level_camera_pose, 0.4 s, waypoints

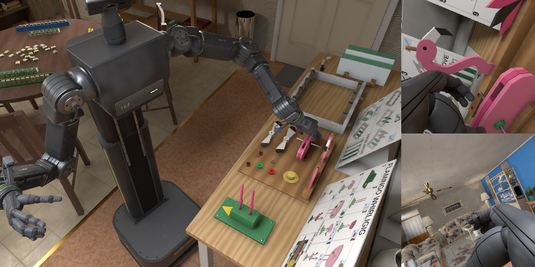R -375 596 366, 97 24 -1, 8 -35 -93, 81, tips 13 -10 103, 18 89 104, 3 90 105, -11 90 102, -24 88 86. L 400 872 862, 28 87 42, -83 0 56, 38, tips 13 -14 104, 20 -64 105, 5 -65 105, -8 -34 55, -18 -32 50. Base. Camera 981, -3 70 71, 100 4 0
R406649341597524499508465407081t500500500i500500500m500500500r500500500l500500500 L600718465528587542417500556038t500500500i500500500m500500500r500500500l500500500 B500500500

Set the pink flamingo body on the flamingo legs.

L603726469528586542417500556038t500501500m500500499
